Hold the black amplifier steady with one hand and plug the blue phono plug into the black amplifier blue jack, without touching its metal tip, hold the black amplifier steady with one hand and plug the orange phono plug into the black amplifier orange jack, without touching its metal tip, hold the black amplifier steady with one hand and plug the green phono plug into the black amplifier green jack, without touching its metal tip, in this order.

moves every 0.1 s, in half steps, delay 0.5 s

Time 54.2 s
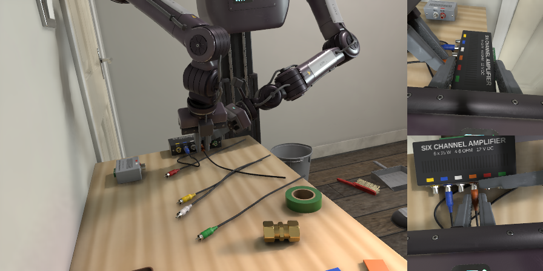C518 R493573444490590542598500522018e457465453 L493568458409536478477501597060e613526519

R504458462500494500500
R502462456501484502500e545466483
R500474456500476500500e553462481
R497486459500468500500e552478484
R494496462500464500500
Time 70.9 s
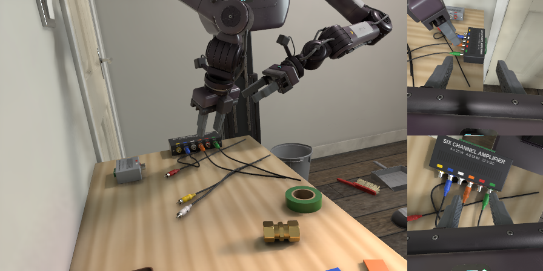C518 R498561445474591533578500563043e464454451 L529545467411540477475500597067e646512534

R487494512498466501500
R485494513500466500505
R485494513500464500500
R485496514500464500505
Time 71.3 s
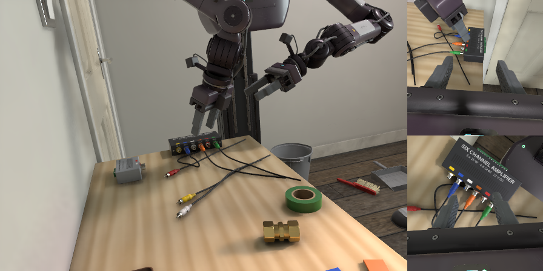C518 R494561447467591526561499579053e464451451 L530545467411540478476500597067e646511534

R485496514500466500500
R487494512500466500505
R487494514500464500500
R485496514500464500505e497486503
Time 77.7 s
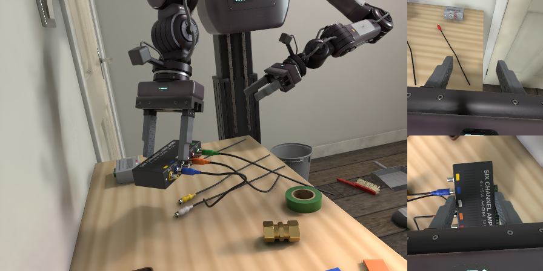C518 R479549374484591461408500538059e451453456 L530545467411540478476500597067e646511534

R473534476498482501500
R473548487
R479552493
R485550498
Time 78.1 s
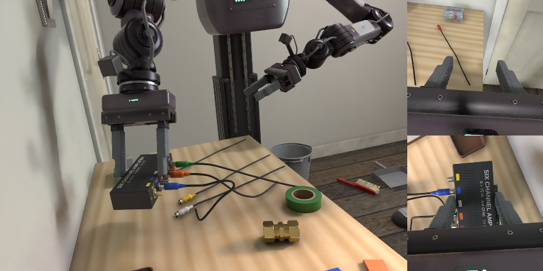C518 R470551362496591458401500511059e450456456 L530545467411540478476500597067e646512534

R490542501
R493532504
R497516505
hold
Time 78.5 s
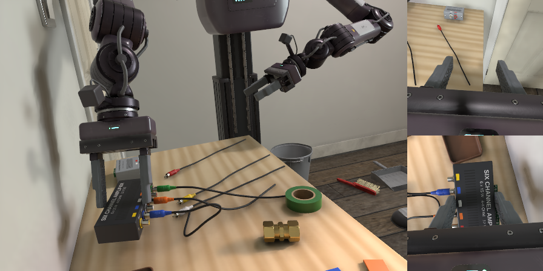C518 R464559357500591458400500500059e454463454 L530545467411540478476500597067e646511534

hold
hold
R501496504
hold
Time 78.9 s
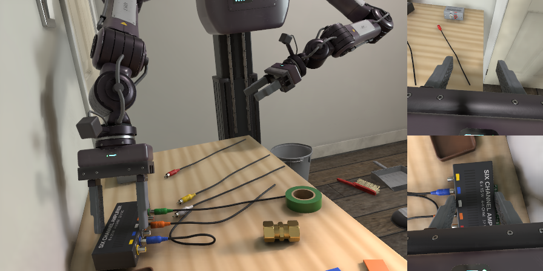C518 R462569355500591458400500500059e459471453 L530545467411540478476500597067e646511534

hold
hold
hold
hold
hold
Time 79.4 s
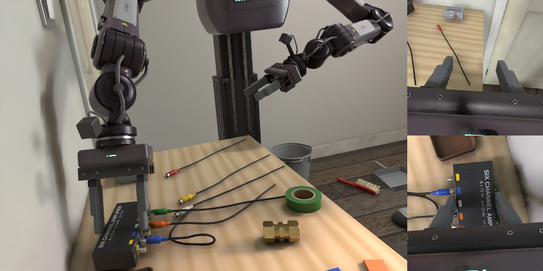C518 R462569356500591458400500500059e459472453 L530545467411540478476500597067e646511534

hold
R501496504500500500515
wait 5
R502494506
R504476505
R505454505
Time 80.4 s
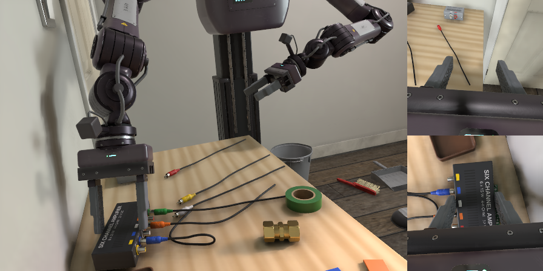C518 R462569355500591458400500500062e459471453 L530545467411540478476500597067e646511534

R514428506
R524416510
R527426509
R525448508
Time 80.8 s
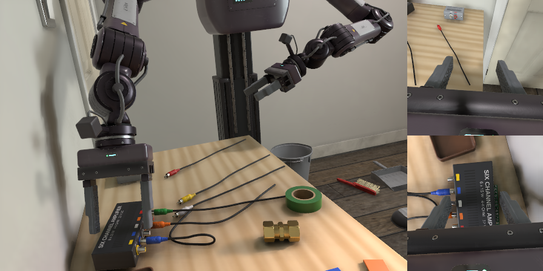C518 R462569356500591458400500500074e459471453 L530545467411540478476500597067e646511534

R514474506
R504492505
R501498502 L501498502
hold
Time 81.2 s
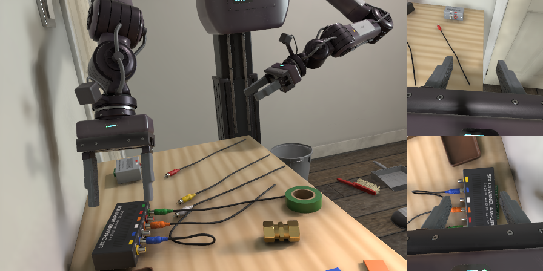C518 R464555356500590457400500500074e453462455 L530545467411540478476500597067e646511534

hold
hold
hold
hold
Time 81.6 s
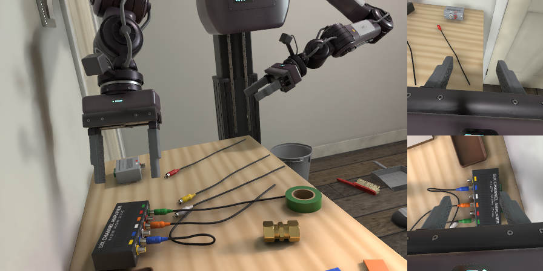C518 R468549357500591458400500500074e451458455 L530545467411540478476500597067e646511534

R503496503
hold
hold
hold
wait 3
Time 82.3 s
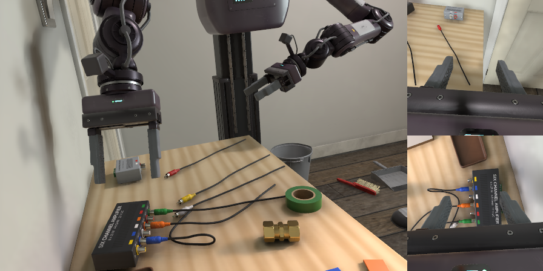C518 R468549357500591458400500500074e452458455 L530545467411540478476500597067e646511534

hold
hold
hold
hold
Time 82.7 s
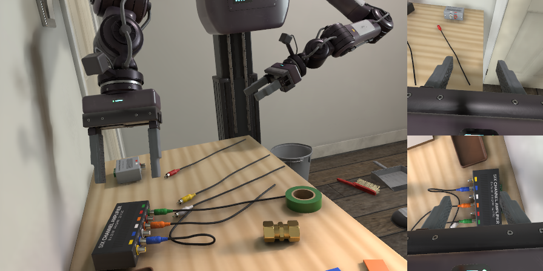C518 R468548357500591458400500500074e452458455 L530545467411540478476500597067e646511534

hold
hold
hold
hold
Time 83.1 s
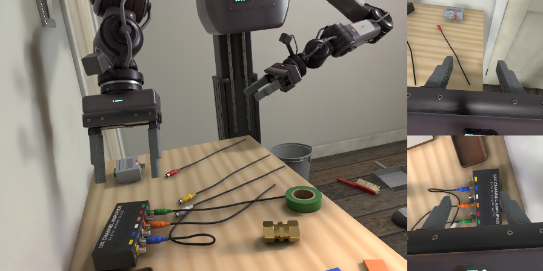C518 R468548357500591458400500500074e452458455 L530545467411540478476500597067e646511534

done
